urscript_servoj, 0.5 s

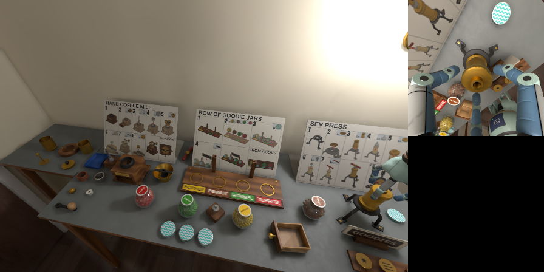R joints 32 39 69 4 66 139, 509 -320 174, -1 0 -100, -99 -13 1, 71, tips 0 -43 146, 39 22 146, -37 22 146. Torso joints 286. Base. Camera 56 226 707, 76 15 -64, 19 -98 0
servoj([0.5583, 0.6742, 1.2095, 0.0701, 1.1590, 2.4239])
rq_move(128)
set_thumb([0.000, -0.043, 0.146])
set_index([0.039, 0.022, 0.146])
set_middle([-0.037, 0.022, 0.146])
set_torso([0.286])
set_base([0.000, 0.000, 0.0000])

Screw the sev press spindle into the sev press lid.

servoj([0.5368, 0.5486, 1.2824, 0.0671, 1.1589, 2.2868])
rq_move(167)
set_thumb([0.000, -0.032, 0.146])
set_index([0.028, 0.016, 0.147])
set_middle([-0.028, 0.016, 0.146])
set_base([0.000, 0.000, -0.0002])
